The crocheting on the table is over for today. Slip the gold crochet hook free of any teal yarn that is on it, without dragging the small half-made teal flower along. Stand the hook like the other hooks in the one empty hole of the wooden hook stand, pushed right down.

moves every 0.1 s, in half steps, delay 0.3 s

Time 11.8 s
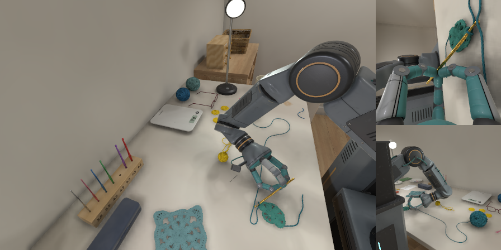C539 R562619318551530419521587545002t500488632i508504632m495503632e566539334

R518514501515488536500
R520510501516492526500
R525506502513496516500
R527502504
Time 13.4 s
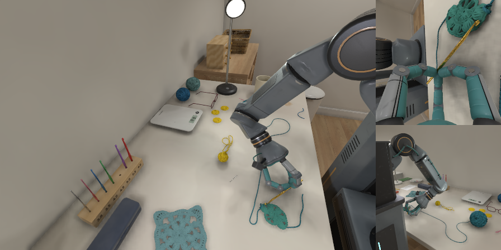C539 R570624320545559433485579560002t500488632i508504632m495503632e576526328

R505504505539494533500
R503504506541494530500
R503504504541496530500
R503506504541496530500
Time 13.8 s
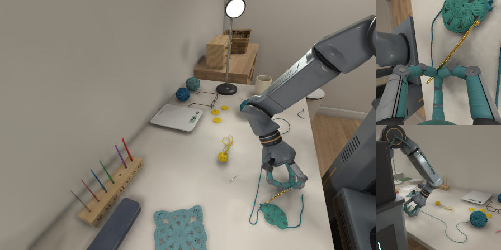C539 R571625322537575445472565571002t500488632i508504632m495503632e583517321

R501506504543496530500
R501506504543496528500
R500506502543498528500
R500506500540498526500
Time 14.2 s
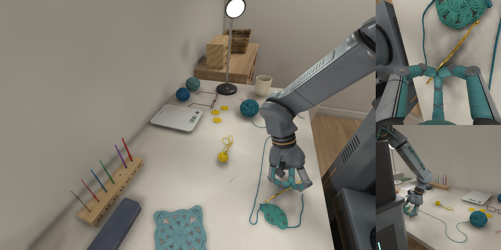C539 R571627323521592467459539583002t500488632i508504632m495503632e592508311

R500504500536500523500
R500502500529500518500
R500500500518500512500
R500500498
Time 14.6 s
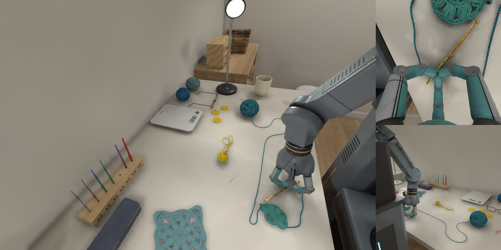C539 R571628325507599490454512588002t500488632i508504632m495503632e599502301

hold
hold
hold
hold
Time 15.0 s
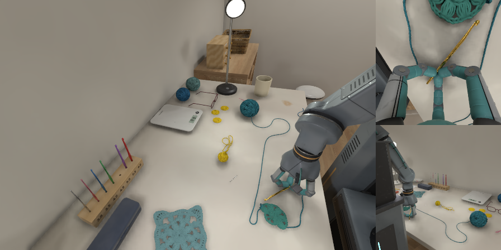C539 R571629325500600500454500589002t500488632i508504632m495503632e603500297

Rt500501499i498499498m501500498
Rt500497500i504502500m494503500
Rt500495501i507504501m490506501
Rt500494501i508504501
Rt500496501
Rt500499500
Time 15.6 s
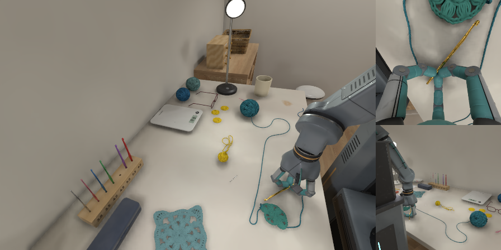C539 R571629325500600500454500589004t500487631i508505632m494504632e603500297

Ri501501500
hold
hold
hold
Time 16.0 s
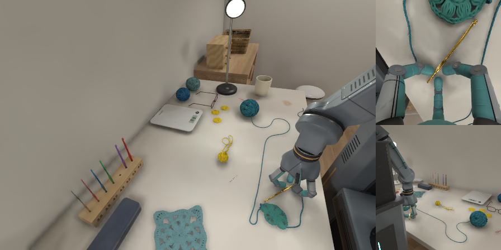C539 R571629325500600500454500589020t500482633i516508633m485509633e603500297

R495494497500502500500
R489488494500504500500
R471486484500506500500
R456488476500506500500
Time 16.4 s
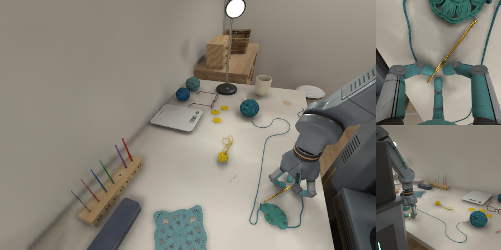C539 R571629325500600500454500589020t500482632i516509633m485509633e603500297

R449498471500508500500
R450506473500508500500
R463514479
R476514487500504500500
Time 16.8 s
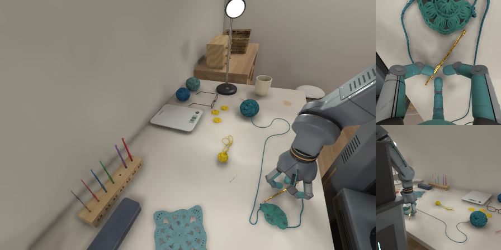C539 R566627322500600500457500590020t500482632i516509633m485509633e603500295

R489510494
hold
hold
hold
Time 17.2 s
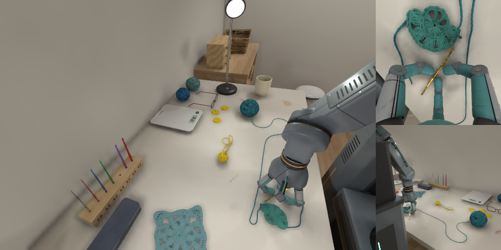C539 R560629319501600500459500591020t500482632i516509633m485509633e598501295

R500502498t500505500i496498500m504497500
hold
Ri496498500m504498500
Rt500504500i496498500m504498500
R500502500t500504500i496498500m504498500
Ri496498500m504498500
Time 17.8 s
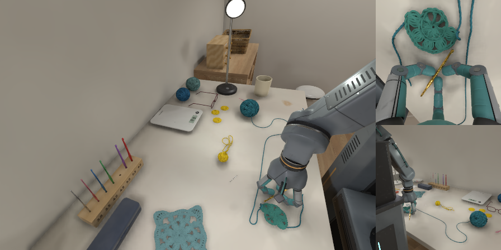C539 R560629319500600500460500592016t500485632i514508632m486508632e597502295

Rt500499500i496498500m504498500
Ri496497500m504497500
R498496498500502502500i496497500m504497500
R498482498i496497500m504497500
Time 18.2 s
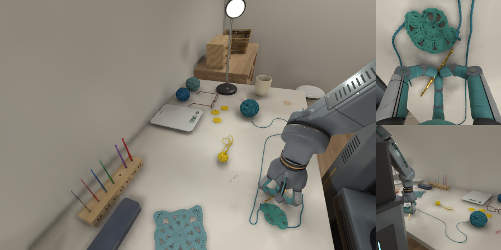C539 R560629319500600500460500592006t500489632i509506632m491506632e597502295

R486460500503504510500t500502499i498499498m502499498
R470436502509506517500t500504498i496498496m504498496
R450424503512508529500i495498495m505497495
R432422504515510536500t500506498i494496495m507496495
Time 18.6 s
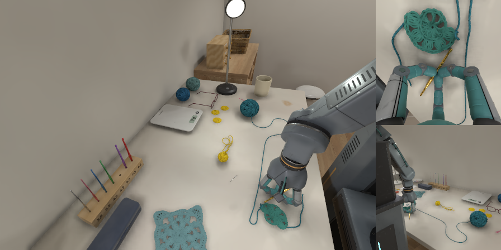C539 R560629319500600500460500592003t500487632i507504634m493504634e598501295

R418428506518512542500t500506497i493496494m507495494
R410434507519514544500
R406440508515516546500
R402444510513516547500
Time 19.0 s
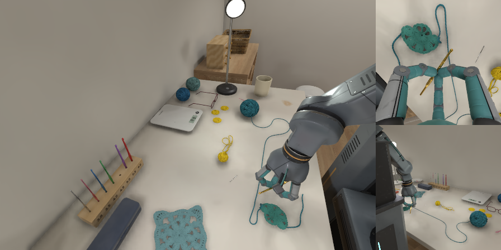C539 R552618320487599506465490593002t500488632i507504633m493504633e607498289

R400450511511518547500
R397454511509518547500
R394458509505518548500
R390460510503518548500
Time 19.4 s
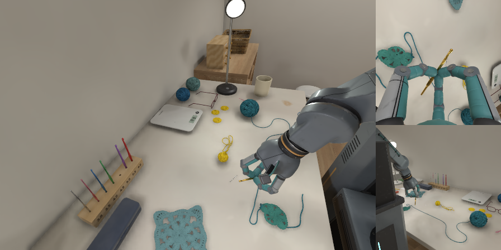C539 R537608322464592516477474594002t500489633i507504633m493505633e611497285

R388464510501518548500
R387466513499518549500
R387470513497516549500
R387472513495516549500
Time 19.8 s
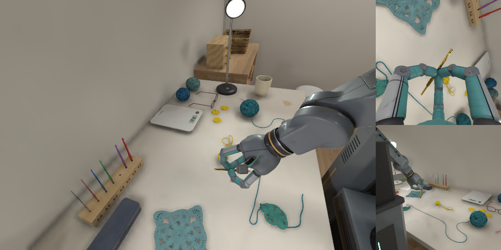C539 R519600324444579524495468594002t500489633i507504633m493505633e608498285

R385476513495514551500
R383478515493512552500
R381482517493510550500
R381484517491508550500
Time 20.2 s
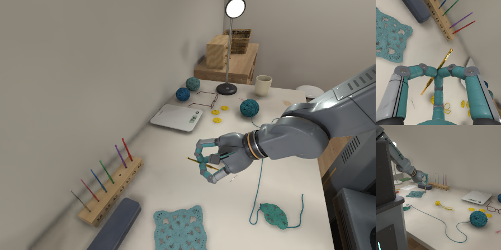C539 R503595326429565529510469595002t500489633i507504633m493505633e598500288

R379490518491506550500
R378494520491506552500
R376500522491504552500
R374506525491502552500
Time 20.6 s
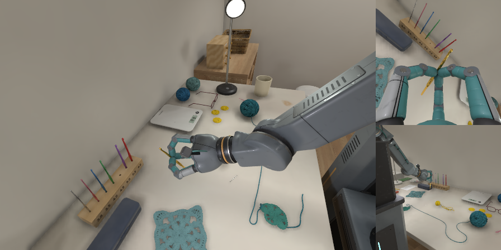C539 R481591329415542532526480595002t500489633i507504633m493505633e584506291

R380514526493500546500
R393522526496498539500
R416524522498498529500
R442522519501498518500
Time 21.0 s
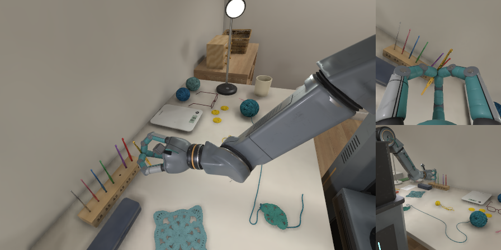C539 R460589332407519533532494594002t500489633i507504633m493505633e567517296

R466516513
R481510507501500504500
hold
hold
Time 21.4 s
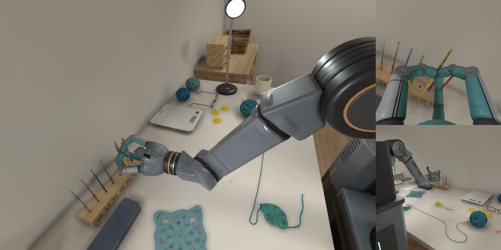C539 R445592335405502532532502595002t500489633i507504633m493505633e554531300

hold
hold
R500500498
R496500499
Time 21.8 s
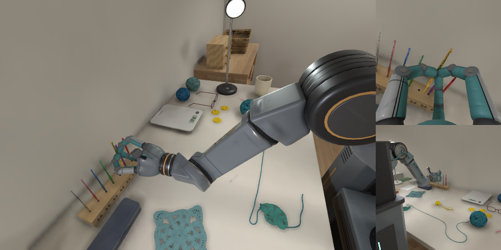C539 R442594336405501532532502595002t500489633i507504633m493505633e552534301

R490502497
R488502498
R488504498498500498500
R488504500
R488504500
R486504500498500498500
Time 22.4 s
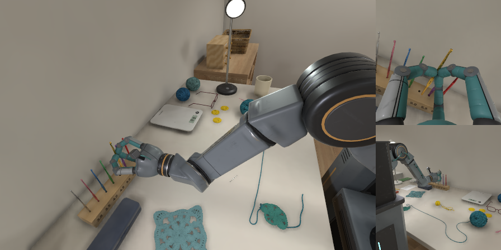C539 R441594336405501532532502595002t500489633i507504633m494505633e551535301

R488504500497498496500
R488504500
R488504502497500496500
R490506501
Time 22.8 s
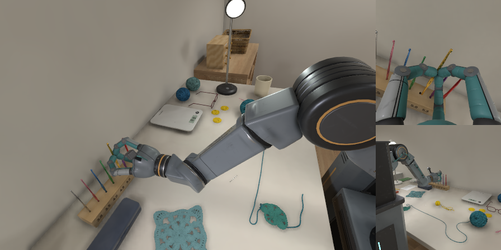C539 R439595336405502532532503595002t500489633i507504633m494505633e550536301

R492506501
R494506501
R496506501
R496506501
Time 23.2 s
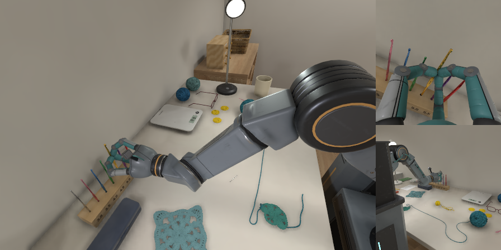C539 R437596337405504531531504595002t500489633i507504633m494505633e549537301

R498504500
R498504500
R498504502
R498504500
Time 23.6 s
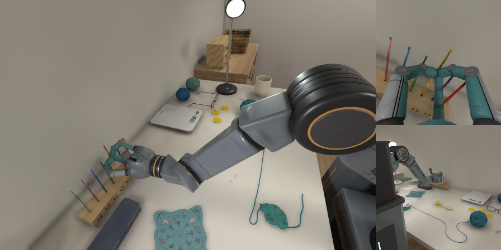C539 R435598337405505531531504595002t500489633i507504633m494505633e548539301

R500506500
R502508498
R502498500
hold
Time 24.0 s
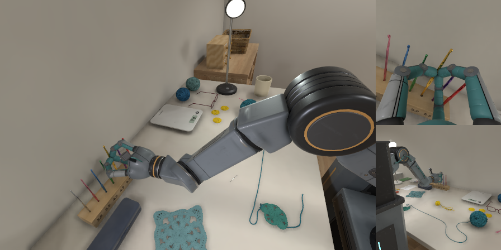C539 R435599337405505531531504595002t500489633i507504633m494505633e547540301

R500496500
hold
hold
hold
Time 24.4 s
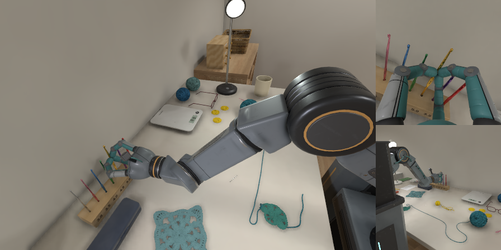C539 R435599337405505531531504595002t500489633i507504633m494505633e547540301

R502498498
R502500498
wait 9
R502496500
hold
R504496497
hold
R504498497
R502500498
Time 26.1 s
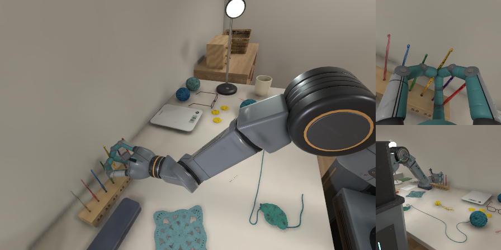C539 R435599337405505531532504595002t500489633i507504633m494505633e547540301

R502504498
R502506498
R502506498
R502508500
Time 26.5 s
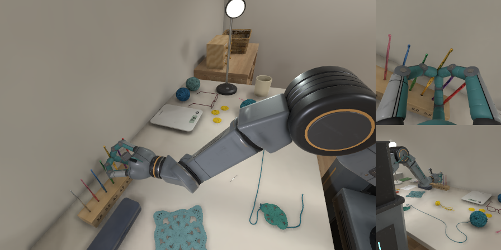C539 R435599337405505531531504595002t500489633i507504633m494505633e548539301

R502510500
R502512500
R502512500
R502512498
